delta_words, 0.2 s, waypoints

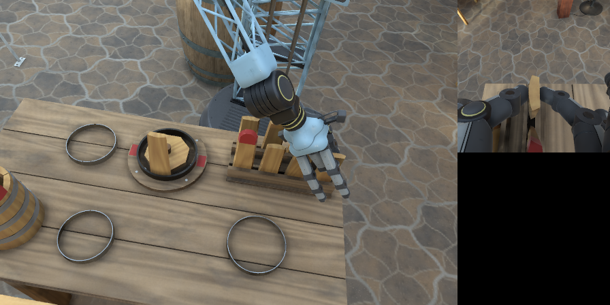R 315 698 501, 71 70 -4, -16 10 -98, 9, tips 0 -17 175, 30 104 172, 0 15 177, -30 105 171. Base. Camera 1630, 6 81 58, 100 -7 0

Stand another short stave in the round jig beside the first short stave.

R up 24 close 9t500518492i500494503m500471485r500492505 B500500500
